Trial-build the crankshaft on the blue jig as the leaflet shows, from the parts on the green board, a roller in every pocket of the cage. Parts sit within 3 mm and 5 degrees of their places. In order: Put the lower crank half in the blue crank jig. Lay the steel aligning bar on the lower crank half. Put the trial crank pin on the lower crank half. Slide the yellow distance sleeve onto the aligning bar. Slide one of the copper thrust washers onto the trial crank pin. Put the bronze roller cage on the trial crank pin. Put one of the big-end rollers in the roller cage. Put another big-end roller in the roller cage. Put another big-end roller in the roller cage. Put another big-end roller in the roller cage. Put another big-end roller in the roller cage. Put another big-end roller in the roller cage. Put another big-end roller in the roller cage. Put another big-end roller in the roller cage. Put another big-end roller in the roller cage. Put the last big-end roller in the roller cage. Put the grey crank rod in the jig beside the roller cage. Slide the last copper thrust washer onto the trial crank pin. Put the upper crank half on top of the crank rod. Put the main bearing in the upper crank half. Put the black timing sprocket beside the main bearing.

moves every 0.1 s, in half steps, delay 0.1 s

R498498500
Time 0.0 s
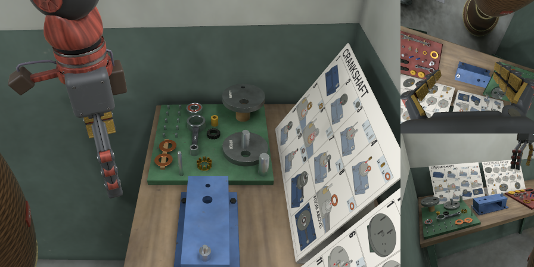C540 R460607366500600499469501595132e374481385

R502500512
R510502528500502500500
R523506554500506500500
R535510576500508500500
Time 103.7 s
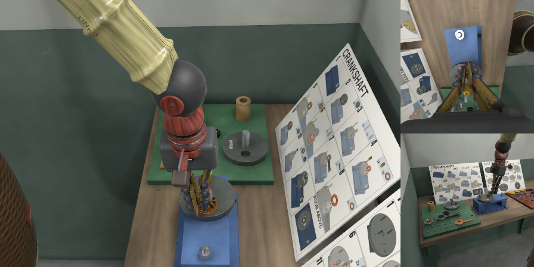C540 R494651383507599507401507509006e417505384

R498496502500500500510
R498496502500500500507
hold
hold
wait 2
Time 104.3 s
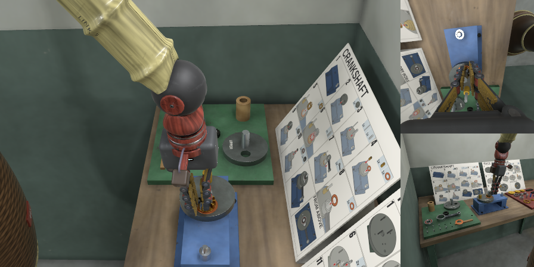C540 R494651383507599507401507509013e417505384

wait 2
R496478498
R496458498
R494446512500498500500
R486450536498494500500
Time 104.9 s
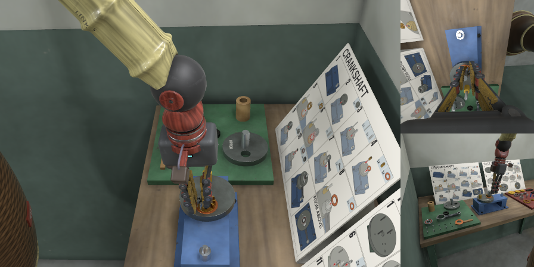C540 R494647382507599507401507509013e415503384

R477464574496486500500
R469480606496482500500
R464500624496478502500
R462514626498476502500
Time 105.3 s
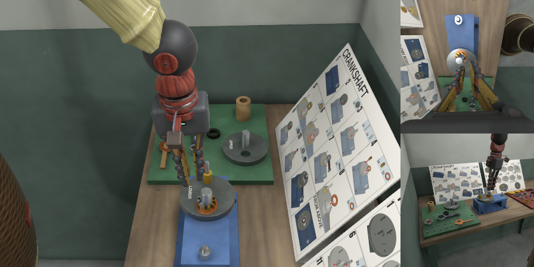C540 R491640392507600506400507502013e409499391

R462526624498476502500
R462534622498478502500
R462538622498478502500
R462540620498478502500
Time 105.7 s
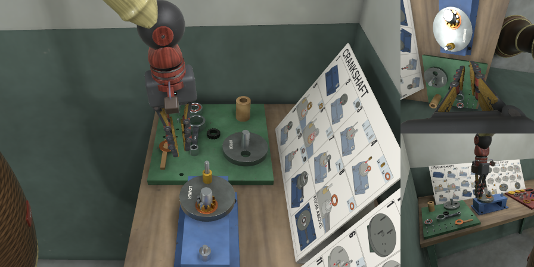C540 R483645421505600503401505484013e408500403

R462542620500478502500
R464544620500478502500
R464546618500478502500
R467548614498478502500
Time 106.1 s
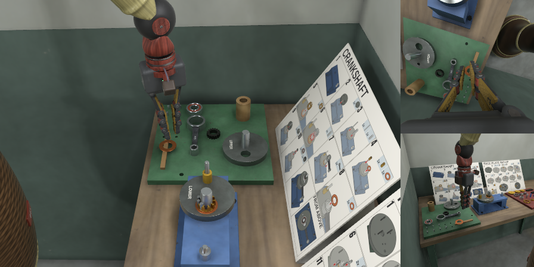C540 R475654446503600501405503469013e411505417

R469544604500480502500
R473538590500484502500
R479528566502488502500
R485520542502492500500
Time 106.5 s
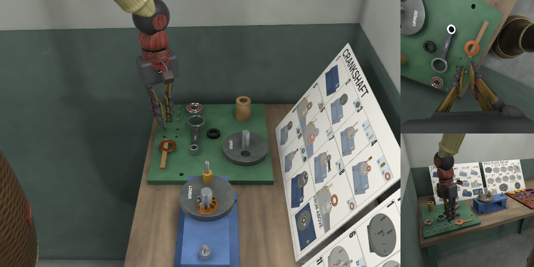C540 R469664469501600499410501456013e412513431

R494508520502496500500
R498500504502498500500
hold
hold
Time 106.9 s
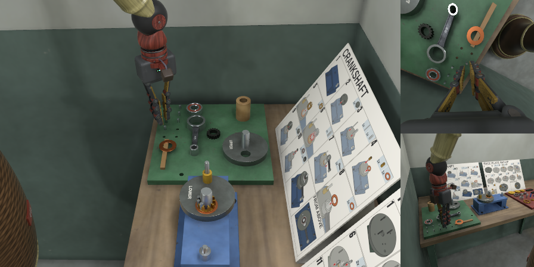C540 R467667475501600499412501452013e413516435

R498498498
hold
R498498496
hold
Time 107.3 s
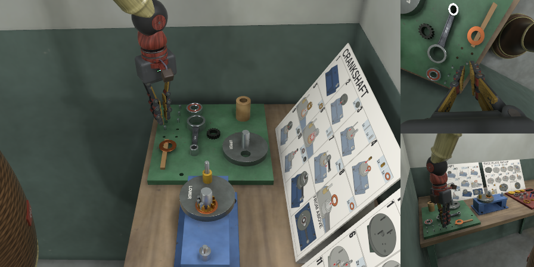C540 R467667475501600500412501452013e413516435

hold
Re514504510
hold
R500498498
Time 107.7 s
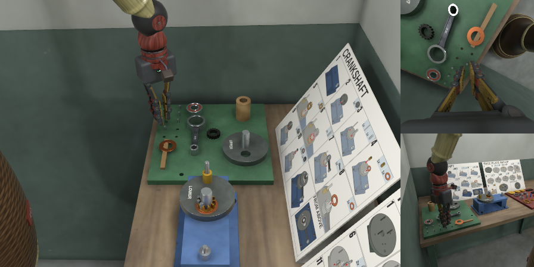C540 R467667474501600500412501452013e413516435

R500504498
R500516498
R498524496
R498524496
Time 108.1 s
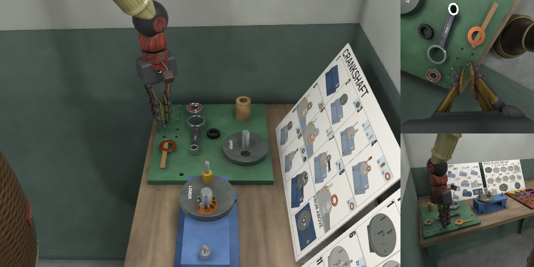C540 R468668475501600500412501452013e414517436

R498516498
R498508498
R498502498
hold
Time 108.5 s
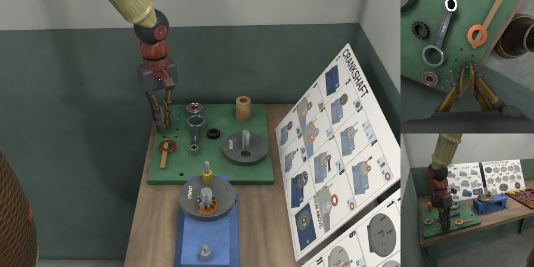C540 R468673474501600500412501452013e416519437

R498498498500500500487
hold
hold
hold
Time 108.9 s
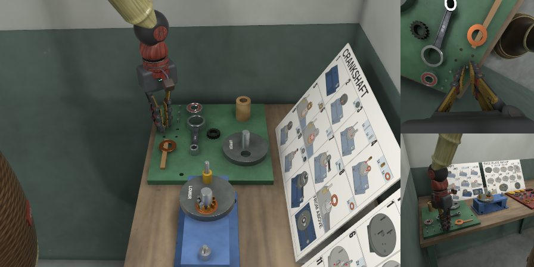C540 R468673475501600500412501452013e416520437

hold
hold
hold
hold
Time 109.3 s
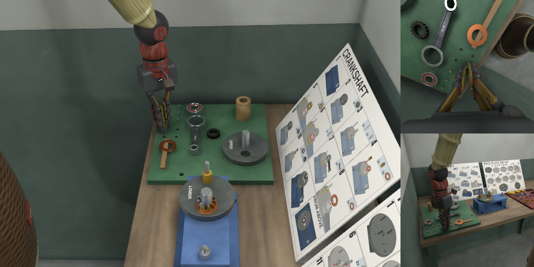C540 R468673475501600500412501452007e416520437

hold
hold
hold
hold
